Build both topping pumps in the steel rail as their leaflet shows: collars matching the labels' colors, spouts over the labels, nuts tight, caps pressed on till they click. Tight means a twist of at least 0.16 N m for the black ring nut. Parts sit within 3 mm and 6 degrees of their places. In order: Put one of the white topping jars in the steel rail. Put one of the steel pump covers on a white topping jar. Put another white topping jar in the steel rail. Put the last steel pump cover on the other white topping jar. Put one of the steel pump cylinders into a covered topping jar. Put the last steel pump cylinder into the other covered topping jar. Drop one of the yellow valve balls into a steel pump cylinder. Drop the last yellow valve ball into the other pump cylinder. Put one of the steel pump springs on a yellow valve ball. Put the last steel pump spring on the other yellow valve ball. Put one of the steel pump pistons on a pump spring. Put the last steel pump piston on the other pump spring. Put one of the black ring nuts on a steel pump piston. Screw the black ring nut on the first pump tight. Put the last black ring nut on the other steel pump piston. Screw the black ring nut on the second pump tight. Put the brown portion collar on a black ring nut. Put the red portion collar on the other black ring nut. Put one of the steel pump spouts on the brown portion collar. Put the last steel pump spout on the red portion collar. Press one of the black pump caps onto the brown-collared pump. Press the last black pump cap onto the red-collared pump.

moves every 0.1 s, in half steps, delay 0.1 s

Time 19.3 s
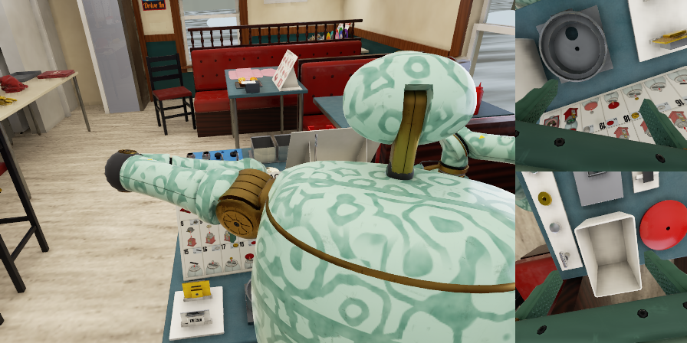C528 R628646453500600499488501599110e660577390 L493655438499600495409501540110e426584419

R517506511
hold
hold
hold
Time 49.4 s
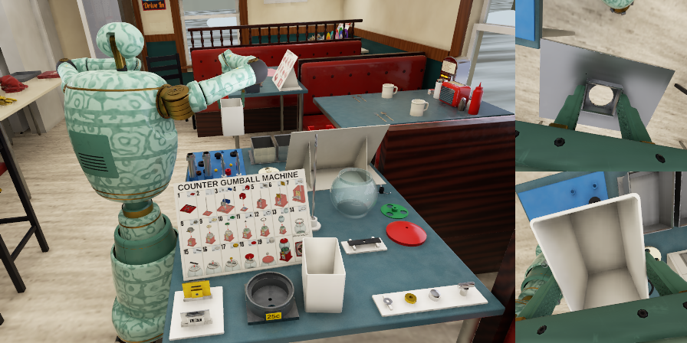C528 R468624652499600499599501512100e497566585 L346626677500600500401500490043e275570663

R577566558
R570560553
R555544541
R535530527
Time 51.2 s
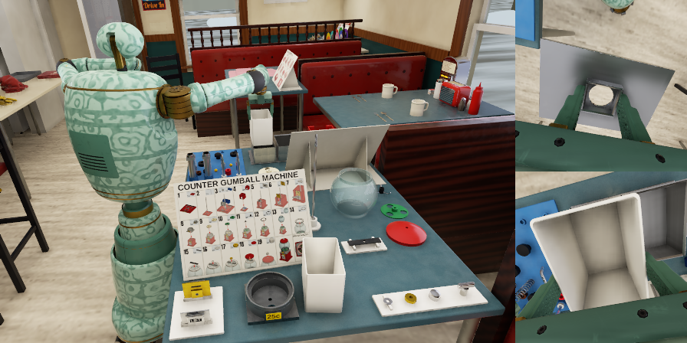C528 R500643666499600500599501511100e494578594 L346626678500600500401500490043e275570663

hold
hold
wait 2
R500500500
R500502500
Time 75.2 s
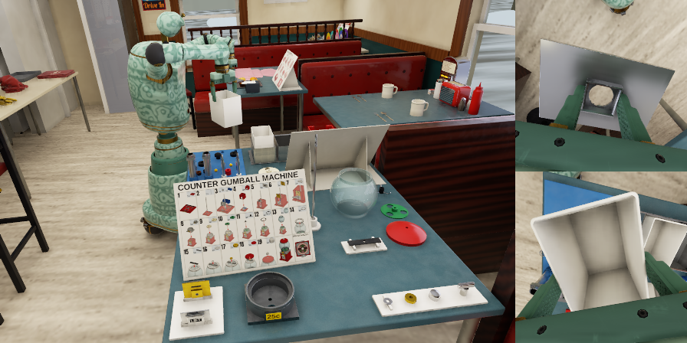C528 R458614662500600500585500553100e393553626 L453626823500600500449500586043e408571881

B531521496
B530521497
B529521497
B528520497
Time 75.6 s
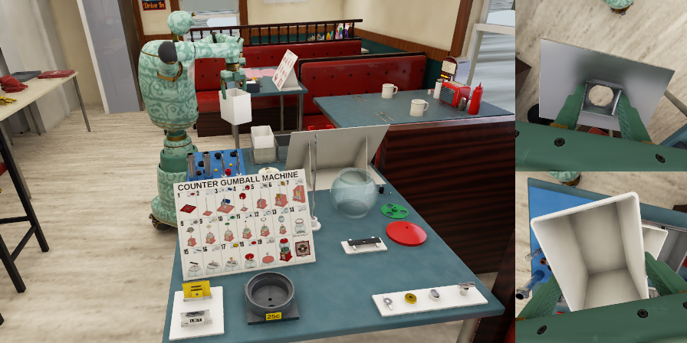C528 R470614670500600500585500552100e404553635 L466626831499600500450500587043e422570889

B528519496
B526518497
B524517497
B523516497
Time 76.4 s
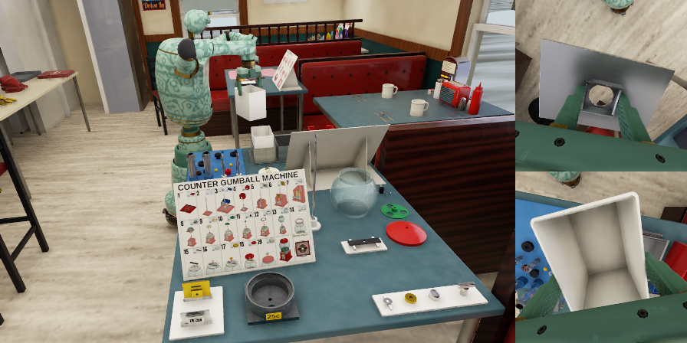C528 R487614683500600500586500551100e422553649 L486626844500600500452500588043e444571903

B513509498
B511508499
B508506499
B506504499
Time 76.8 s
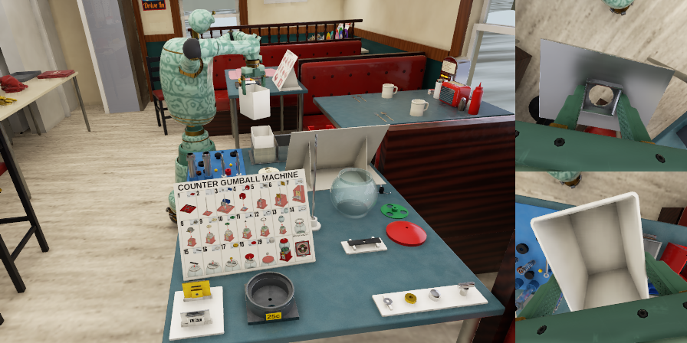C528 R492614685500600500587500550100e427553653 L491626847500600500452500588043e450570907

hold
hold
B502500499
B504500497
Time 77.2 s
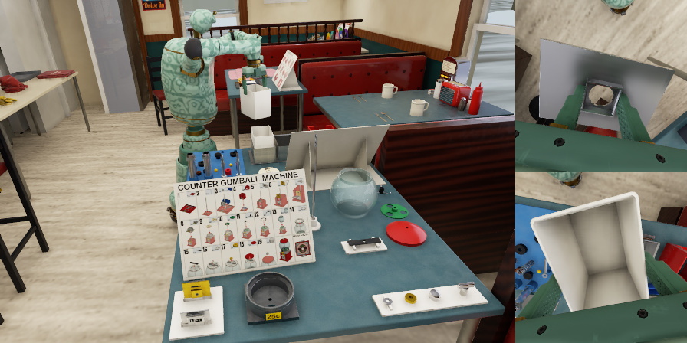C528 R493614686500600500587500550100e428553654 L493626847500600500452500588043e452571908

B507499494
B509499492
B512499490
B514499488
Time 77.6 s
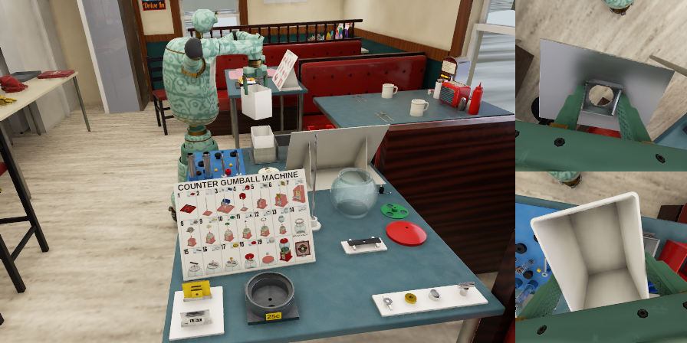C528 R494614685500600500587500549100e429553653 L497626846500600500454500589043e456571906

B517499486
B519499484
B521498482
B522498481
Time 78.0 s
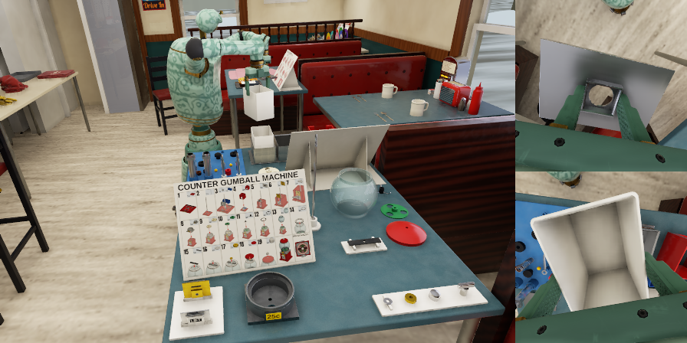C528 R497614679500600500590500545100e430553651 L507626840500600500458500591043e468571903

B524498480
B526498479
B527498477
B528498476
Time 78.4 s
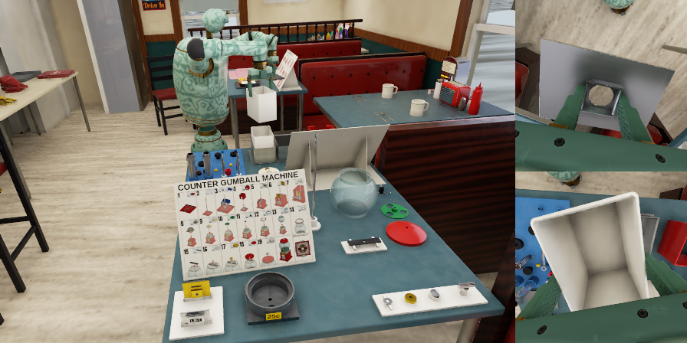C528 R500613673500600500592500540100e432553648 L519626833500600500463500593043e485570898

B529497475
B530497475
B530497475
B530497474
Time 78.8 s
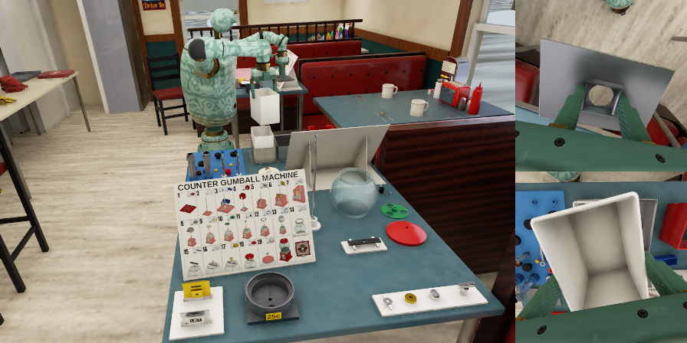C528 R504614664500600500594500533100e435553644 L534626823500600500469500595043e505570889

B530497474
B530498475
B530498475
B529498476
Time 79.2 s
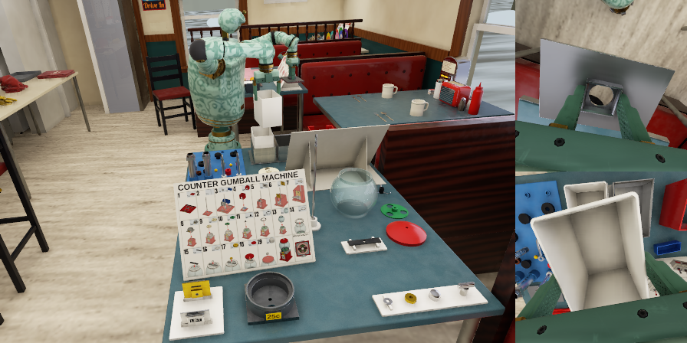C528 R508614655500600500597500526100e437553640 L549626810500600500476500597043e525570879

B528497476
B527497477
B525498479
B524498480
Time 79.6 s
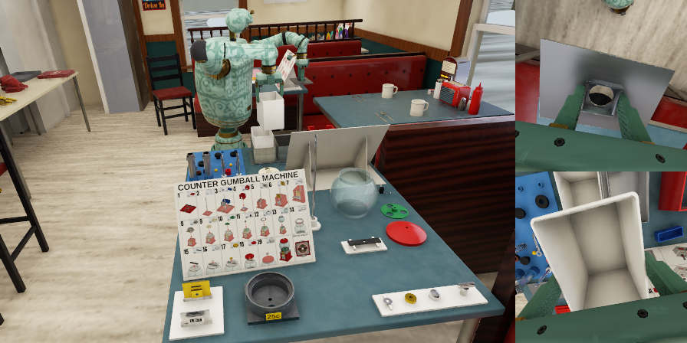C528 R511614644500600500598500519100e438553636 L564626796500600500484500599043e543570868

B523498481
B521499483
B519499484
B516499486
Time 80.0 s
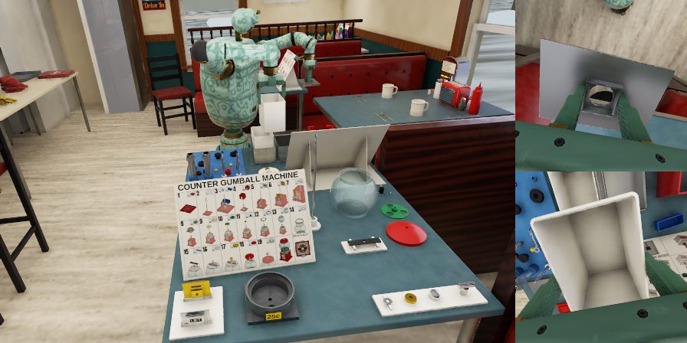C528 R512614637500600500599500513100e440553632 L574626786500600500489500599043e557570859

B514499488
B512499490
B509499492
B507499494
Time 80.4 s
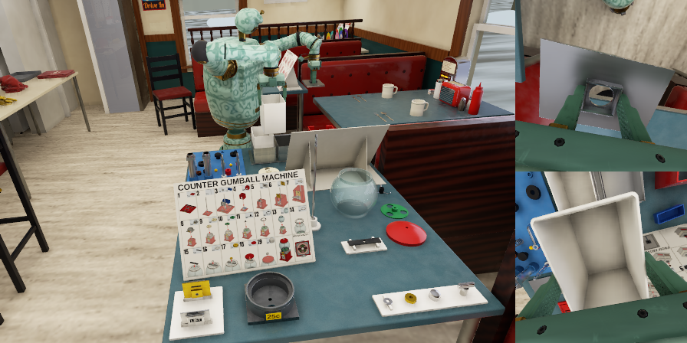C528 R513614633500600500599500510100e440553630 L579626780500600500493500600043e566570852

B504500496
hold
hold
hold
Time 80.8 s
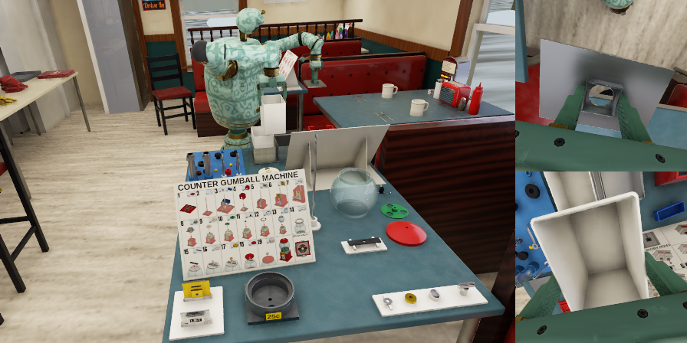C528 R513614632500600500600500509100e440553629 L581626778500600500494500600043e568570850

hold
R501498503
R509502520
R517508541
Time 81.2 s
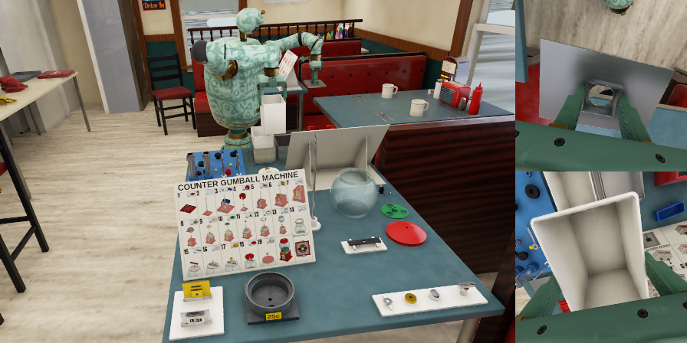C528 R513614633500600500600500509100e440553630 L580626778500600500494500600043e568571850

R528516565500498500500
R539522585
R545526599500496500500
R548526605e586482513
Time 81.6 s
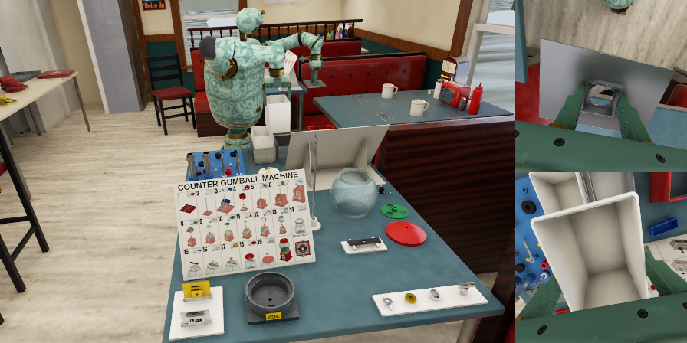C528 R520618647500600500599500510100e448549630 L580626778500600500494500600043e568570850

R545526599
R539522585501498498500
R530516566
R520510548
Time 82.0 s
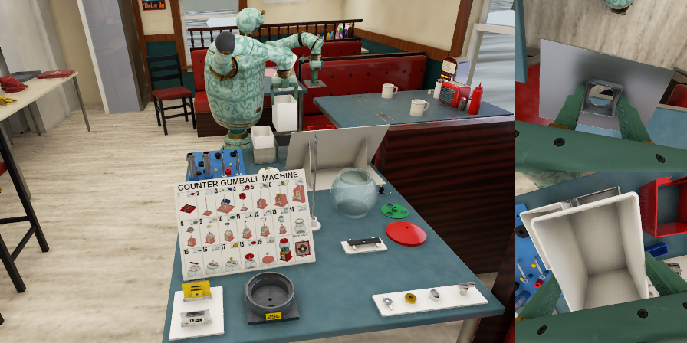C528 R528623664500600500599500512100e466546634 L581626778500600500494500600043e568571850

R510504522
R503498507
hold
hold
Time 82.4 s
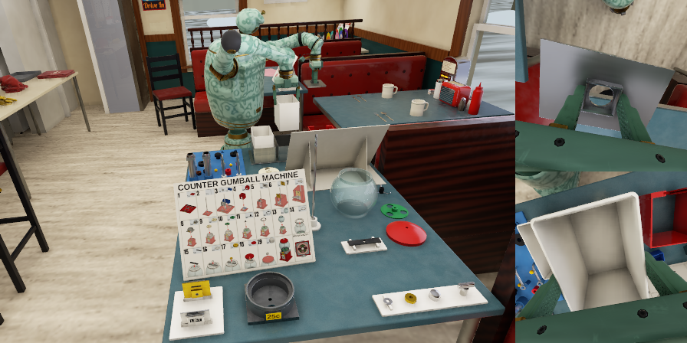C528 R531625670500600500599500512100e472545636 L580626778500600500494500600043e568571850

R497512501
R496528500
R496542500
R497546501e517524492
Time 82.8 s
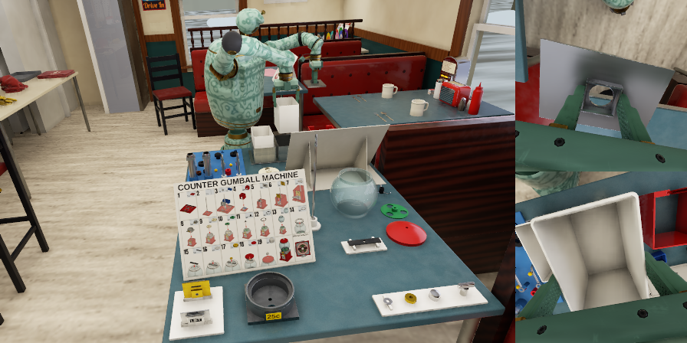C528 R531629670501600500599499512100e472546636 L580626778500600500494500600043e568571850

R497548501e518530490
R497548501e519524496
R498542499e517518499
R500532500e514514500
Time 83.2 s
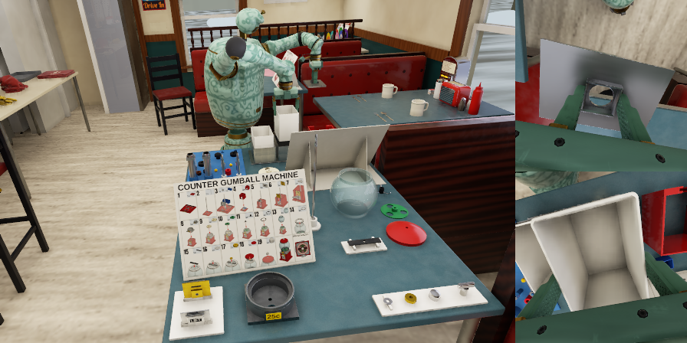C528 R531640670500600500599500512100e476551634 L580626778500600500494500600043e568571850

R499516502e508512498
R497504501e504506500
hold
hold
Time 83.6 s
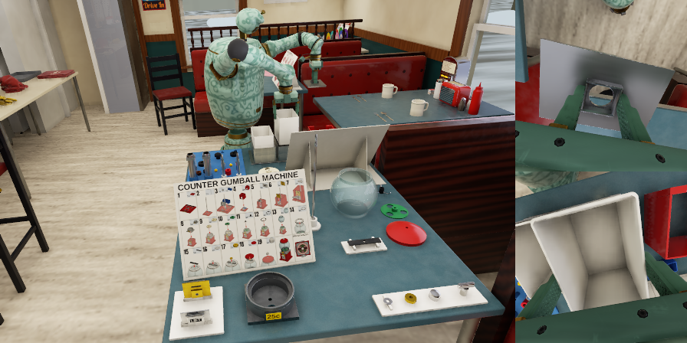C528 R531643670500600500599500512100e478553634 L580626778500600500494500600043e568570850

hold
R499500502
R499504502
R497508501
R498508499499502502500
R498506499
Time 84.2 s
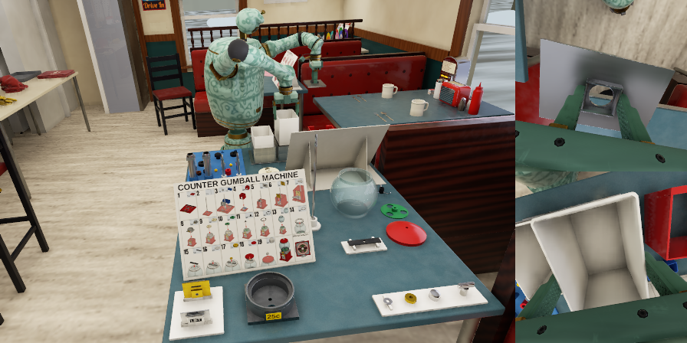C528 R531644670500600500599499512100e478554634 L580626778500600500494500600043e568571850

R499506502
R497504501500498500500
hold
hold
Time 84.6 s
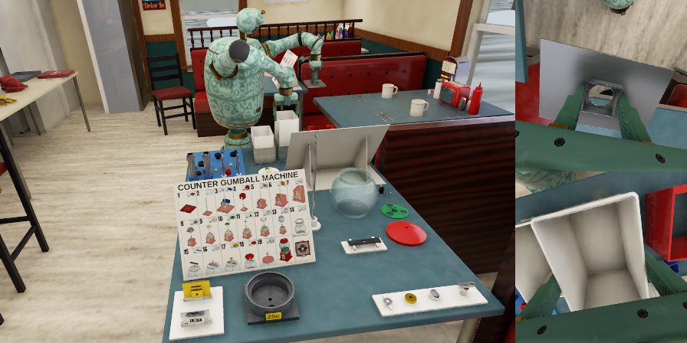C528 R531646670501600500599499512100e479554634 L580626778500600500494500600043e568571850

hold
R497518501
R498540499
R498554499
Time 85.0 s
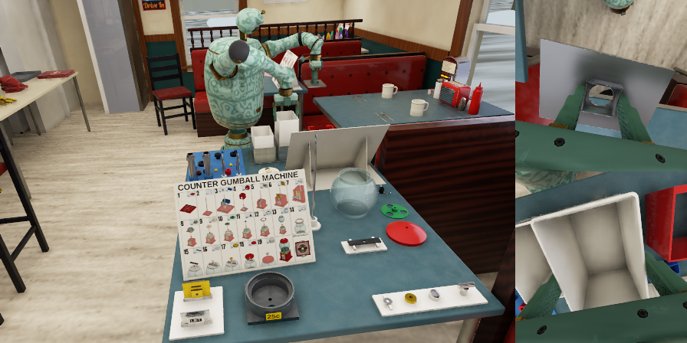C528 R531647670501600500599499512100e480555633 L580626778500600500494500600043e568570850

R498558499
R498554499
R498544499
R498532499e514526500
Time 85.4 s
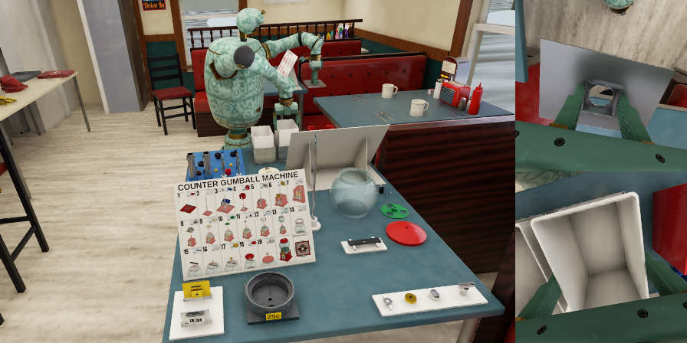C528 R531659670500600501599500512100e484561633 L580626778500600500494500600043e568571850

R498522499e510520499
R498510499
hold
hold
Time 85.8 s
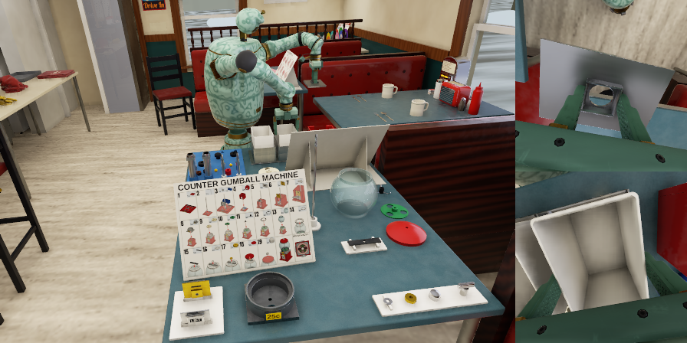C528 R531665670500600501599500512100e486565633 L580626778500600500494500600043e568570850

R500498500500500500500
hold
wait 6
R500500500500500500510
hold
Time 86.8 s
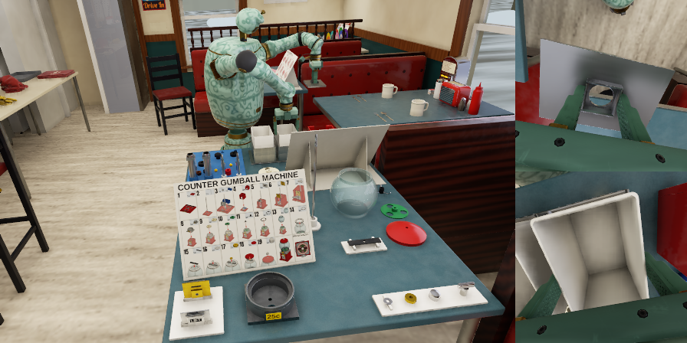C528 R531665670500600501599500512104e486565633 L580626778500600500494500600043e568570850

hold
R497498501
R497494501
R497482501
R497468501499500502500
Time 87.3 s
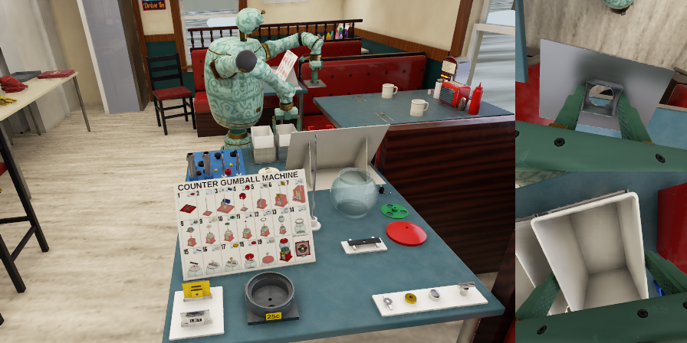C528 R531664670500600501599500512110e486565633 L580626778500600500494500600043e568570850

R497460498
R493456493
R479450480
R465448466500504500460
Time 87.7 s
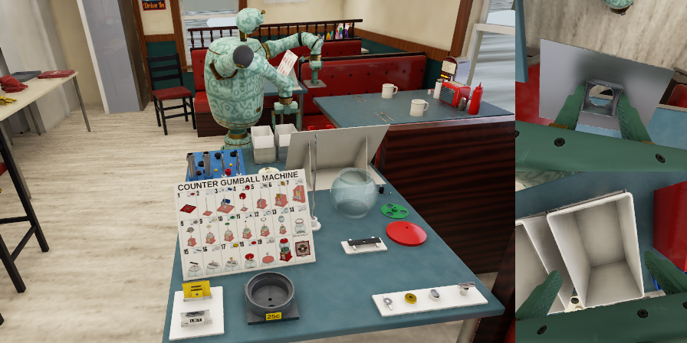C528 R530657669500600500599500512110e483560633 L580626778500600500494500600043e568570850

R448462447500524500460
R436482429500544500460e394510469
R425496416500550500490e380528470
R418500409499548502500e365540475
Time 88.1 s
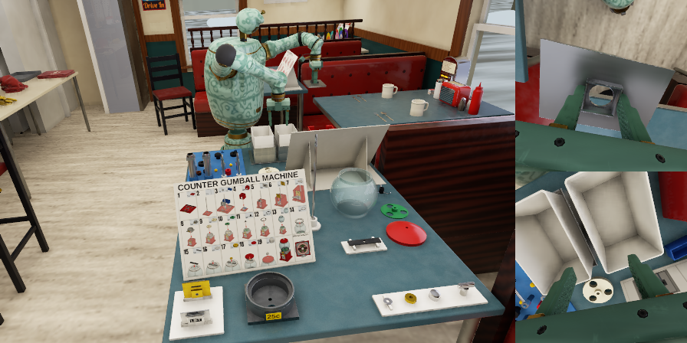C528 R521649659500600500600500496070e465557628 L580626778500600500494500600043e568571850

R413500406499544502500
R413500408499544502500
R426500419499538502500e375606507
R437502430499532502500e400656518
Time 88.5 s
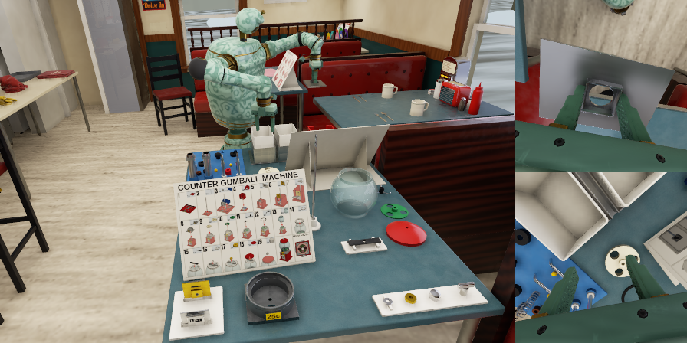C528 R502648638501600501592499461064e436569625 L580626778500600500494500600043e568571850

R440504434498530503500e422662531
R427504424498536503500e436622543
R414502411498544503500
R408502402498546503500
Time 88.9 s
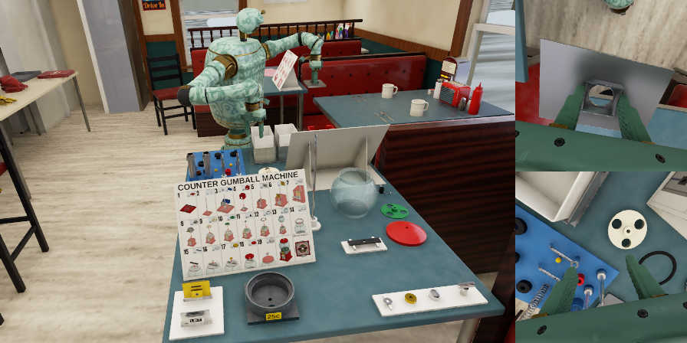C528 R491649625501600501583499444064e418599631 L580626778500600500493500600043e568571850

R409502401498546503500
R410502402500546504500
R412500403500548504500e474492515
R412504403498552503500e481482507
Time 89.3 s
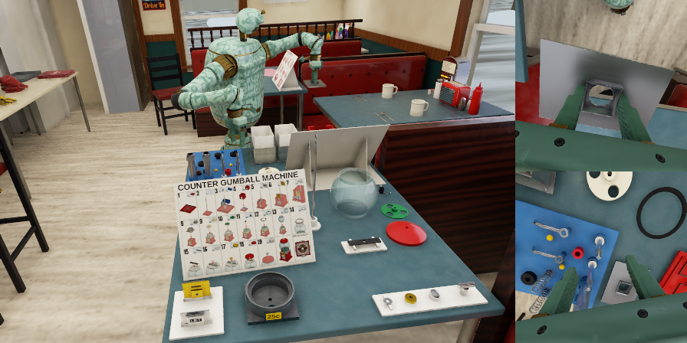C528 R471649603501600502557501418064e409606639 L580626778500600500494500600043e568571850

R412514403498558503500e488486504
R417530410498558503500
R426548419499550502500
R437574430499530502500
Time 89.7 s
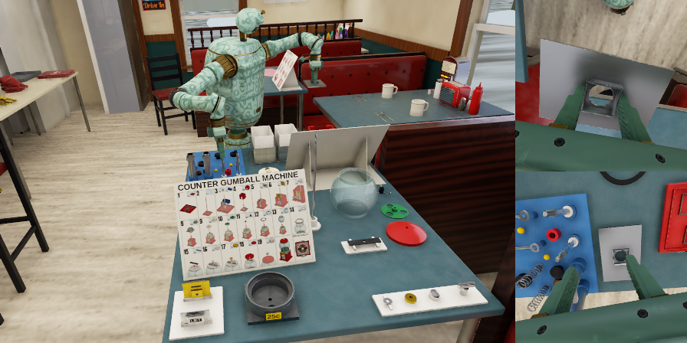C528 R456652587501600501526501403064e407604640 L580626778500600500494500600043e568571850

R451592443
R465602462496502502500
R479594477e522540502
R489576488
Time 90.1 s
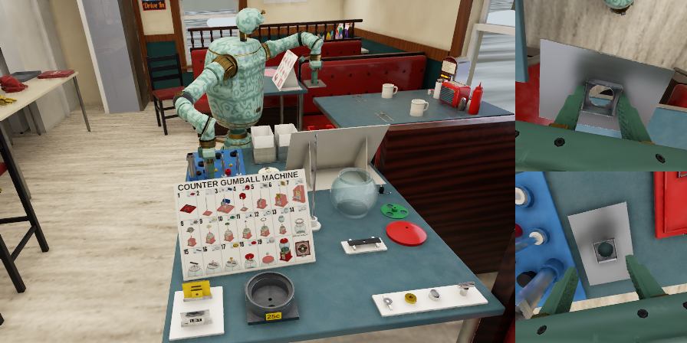C528 R445672575500600501513501401064e411608638 L580626778500600500494500600043e568571850

R494552494
R497526498
hold
hold
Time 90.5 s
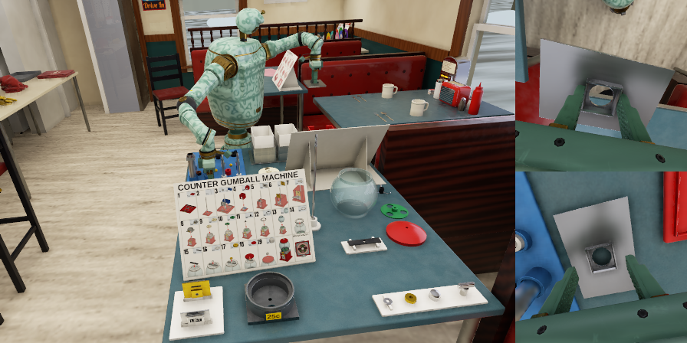C528 R444681573500600500513501401064e414614638 L580626778500600500494500600043e568571850

R500504500
R497524501
R496544500
R496548500
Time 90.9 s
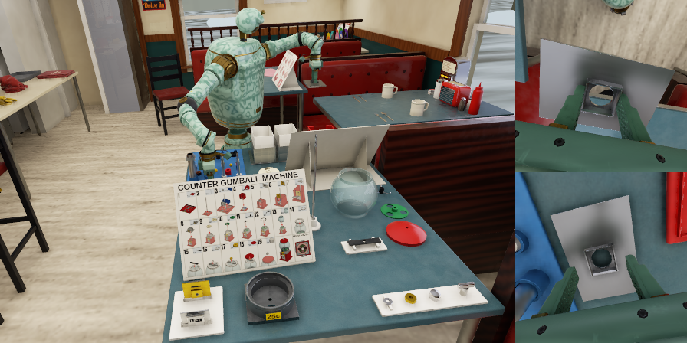C528 R444683574499600500513500401064e415614638 L580626778500600500494500600043e568571850

R498540499
R500522500
R500508500
R500500500
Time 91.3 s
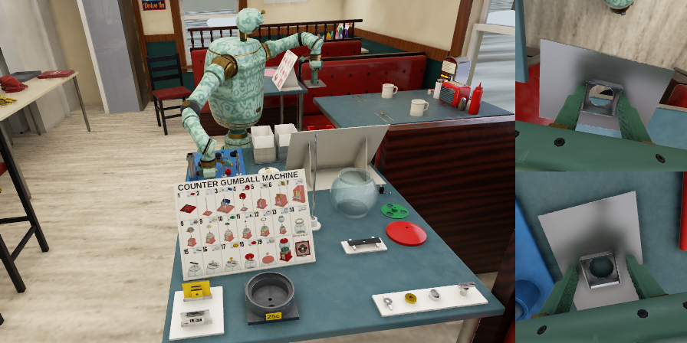C528 R443691573500600500513500401064e418618639 L580626778500600500494500600043e568571850

R500500500498502499460
R500500500498502499460
R499500502500500500460
R499500502500498500490
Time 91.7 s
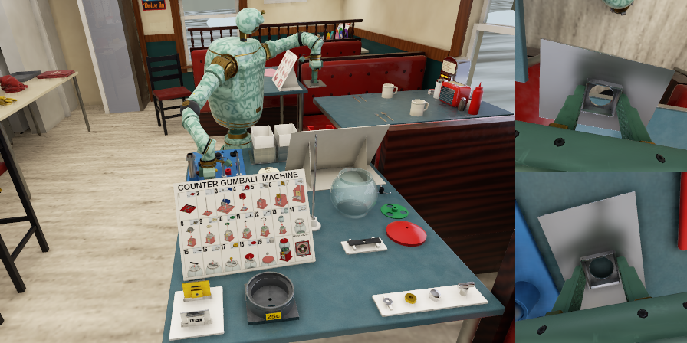C528 R443691573500600499512499401043e417618639 L580626778500600500494500600043e568571850

R499500502500500500490
R499500502500500500490
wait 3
R498500499
hold
hold
R498476499
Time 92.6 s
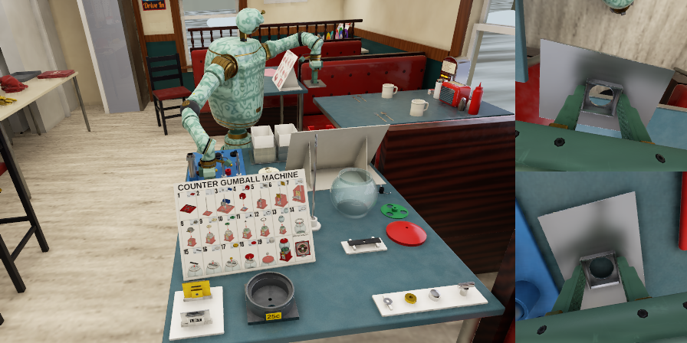C528 R443691573500600499512499401043e417618639 L580626778500600500494500600043e568571850

R498452499
R500434500e480472497
R498432503e480472497
R497440501e483472497
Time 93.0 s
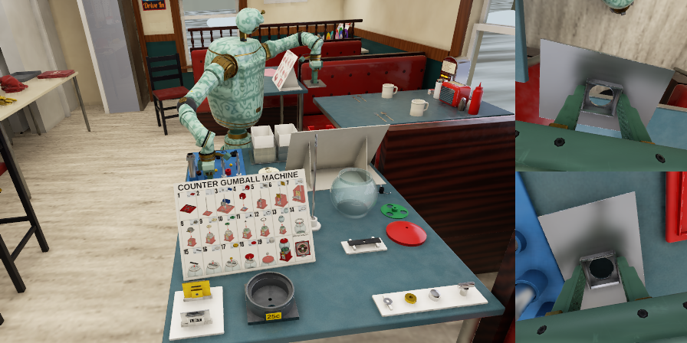C528 R443682573500600499512499401043e414615639 L580626778500600500494500600043e568570850

R500450500e489478495
R502442504e487478499
R507424511e484474499
R519404526
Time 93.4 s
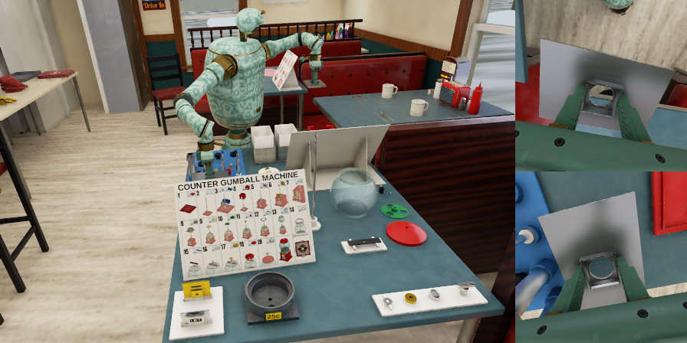C528 R443670574500600499512499401043e411610639 L580626778500600500494500600043e568571850

R536396541502502501500
R556412561502518501500
R573434579503534499500e489484503
R582460591503542499500e497496501
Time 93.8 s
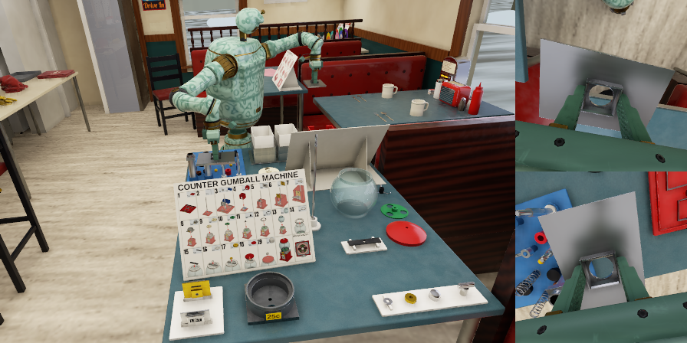C528 R453652584500600499504499400043e407604640 L580626778500600500494500600043e568570850

R587478599503540499500e507506497
R591488599503538499500e521512489
R593492600503536499500
R591492599503534499500
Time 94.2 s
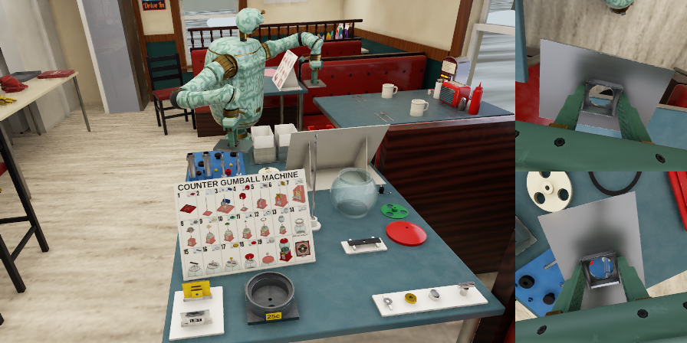C528 R471647603499600499476499403043e408605639 L580626778500600500494500600043e568570850

R590492601503534499500
R586492593501532498500e552492469
R582494588501530498500e556484467
R570494577502526497500e557478469
